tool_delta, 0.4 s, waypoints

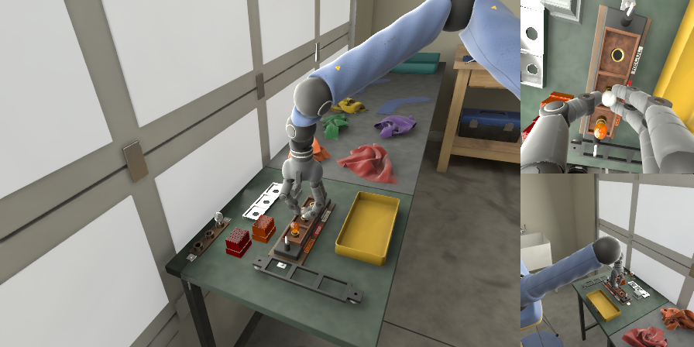R 77 592 770, 1 100 0, 94 -1 -33, 12, tips 0 -19 176, 15 17 177, -15 16 177. Base. Camera 1465, -4 51 86, 100 9 0

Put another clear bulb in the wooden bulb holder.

R498500498500501405488t500526487i500479491m500481492 B500500500
